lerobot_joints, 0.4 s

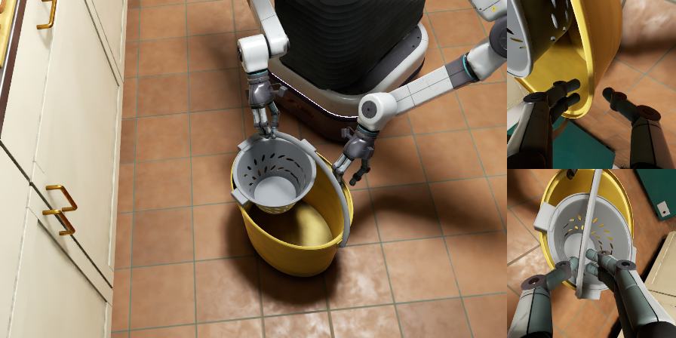R joints 32 8 -60 92 6 -46 42, 531 142 369, 34 57 -75, 85 15 50, 9, tips 0 -27 145, 12 0 147, -12 -1 145. L joints 23 64 -65 101 -25 -40 76, 468 376 289, 52 8 -85, -80 40 -45, 32, tips 0 25 145, 12 -24 147, -12 -24 147. Torso joints 22. Camera 1177 786 1645, -35 -40 -85, -69 72 -5
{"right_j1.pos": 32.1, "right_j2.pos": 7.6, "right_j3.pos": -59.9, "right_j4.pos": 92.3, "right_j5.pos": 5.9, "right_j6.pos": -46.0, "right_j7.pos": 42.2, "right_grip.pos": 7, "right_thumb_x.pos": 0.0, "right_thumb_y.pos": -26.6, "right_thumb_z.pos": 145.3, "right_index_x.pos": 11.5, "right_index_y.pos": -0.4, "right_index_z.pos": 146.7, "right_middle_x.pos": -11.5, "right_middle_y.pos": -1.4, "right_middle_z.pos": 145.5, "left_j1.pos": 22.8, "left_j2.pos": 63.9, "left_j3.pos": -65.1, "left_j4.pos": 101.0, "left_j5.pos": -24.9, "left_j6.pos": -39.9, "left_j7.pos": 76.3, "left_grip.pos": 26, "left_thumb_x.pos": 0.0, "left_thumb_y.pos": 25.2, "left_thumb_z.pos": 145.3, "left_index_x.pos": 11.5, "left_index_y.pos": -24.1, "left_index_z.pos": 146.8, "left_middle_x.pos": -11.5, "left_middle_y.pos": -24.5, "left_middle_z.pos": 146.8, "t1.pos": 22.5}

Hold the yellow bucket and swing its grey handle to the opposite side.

{"right_j1.pos": 32.1, "right_j2.pos": 7.6, "right_j3.pos": -60.0, "right_j4.pos": 92.4, "right_j5.pos": 5.9, "right_j6.pos": -46.1, "right_j7.pos": 42.2, "right_grip.pos": 5, "right_thumb_x.pos": 0.0, "right_thumb_y.pos": -24.9, "right_thumb_z.pos": 144.7, "right_index_x.pos": 11.5, "right_index_y.pos": -1.8, "right_index_z.pos": 145.1, "right_middle_x.pos": -11.5, "right_middle_y.pos": -1.2, "right_middle_z.pos": 145.4, "left_j1.pos": 23.5, "left_j2.pos": 60.9, "left_j3.pos": -65.0, "left_j4.pos": 97.1, "left_j5.pos": -25.4, "left_j6.pos": -38.5, "left_j7.pos": 75.8, "left_grip.pos": 14, "left_thumb_x.pos": 0.0, "left_thumb_y.pos": 17.2, "left_thumb_z.pos": 145.3, "left_index_x.pos": 11.5, "left_index_y.pos": -15.6, "left_index_z.pos": 146.8, "left_middle_x.pos": -11.5, "left_middle_y.pos": -16.4, "left_middle_z.pos": 146.8, "t1.pos": 22.5}
